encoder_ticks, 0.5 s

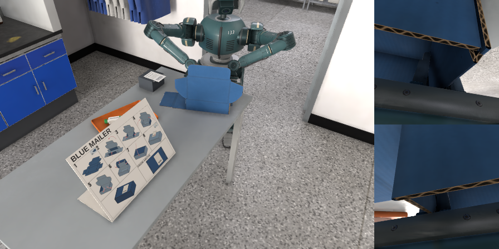R joints 114 31 -126 110 -110 56 -94, 521 -126 18, 50 1 -87, -2 100 0, 2. L joints 114 28 -121 110 -108 60 -93, 514 102 34, 50 -1 -87, 1 100 0, 23. Torso joints 253. Base. Camera 1785 124 964, -74 -15 -66, -20 98 0
3349,2395,619,3296,797,2683,974,2,3340,2371,672,3296,815,2733,992,23,253,0,0,2048

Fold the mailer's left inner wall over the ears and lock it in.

3334,2394,610,3293,779,2670,978,1,3339,2369,669,3288,816,2737,991,0,252,0,0,2048
